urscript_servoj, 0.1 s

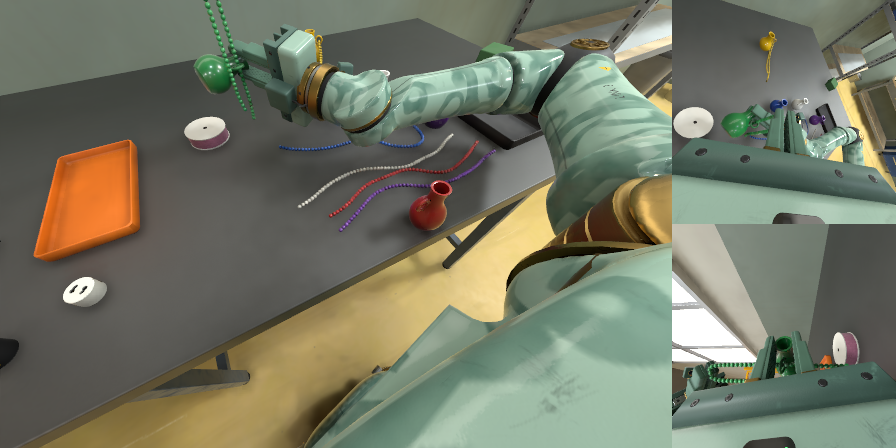R joints 110 65 -89 132 -1 -53 13, 665 -184 123, 92 37 9, 14 -11 -98, 22. L joints 128 3 -62 70 -107 78 10, 639 -152 238, 23 -78 -58, -70 -55 46, 4. Torso joints 60. Camera 269 -45 270, 43 -35 -83, -63 -78 0
servoj([1.9182, 1.1414, -1.5601, 2.3067, -0.0134, -0.9291, 0.2286]) # right
rq_move(203) # right
servoj([2.2349, 0.0584, -1.0831, 1.2276, -1.8735, 1.3650, 0.1705]) # left
rq_move(247) # left
set_torso([0.060])

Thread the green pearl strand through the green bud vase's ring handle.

servoj([1.9166, 1.1412, -1.5586, 2.3073, -0.0160, -0.9309, 0.2324]) # right
rq_move(254) # right
servoj([2.1514, 0.0936, -1.1091, 1.3293, -1.9105, 1.3060, 0.2227]) # left
rq_move(255) # left
